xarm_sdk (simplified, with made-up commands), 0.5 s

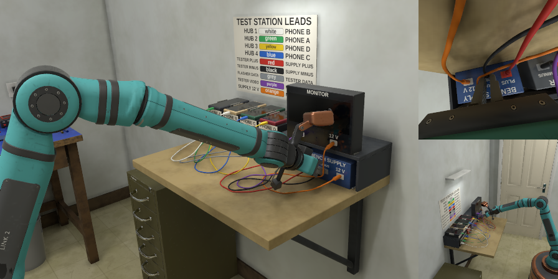R 975 -235 43, 84 -6 -54, 7 100 0, 10. Camera 67 -878 535, 59 74 -33, 77 -64 -7
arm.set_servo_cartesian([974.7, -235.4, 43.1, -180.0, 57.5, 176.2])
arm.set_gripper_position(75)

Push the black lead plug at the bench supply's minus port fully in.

arm.set_servo_cartesian([967.1, -234.8, 42.9, -180.4, 57.3, 175.9])
arm.set_gripper_position(3)
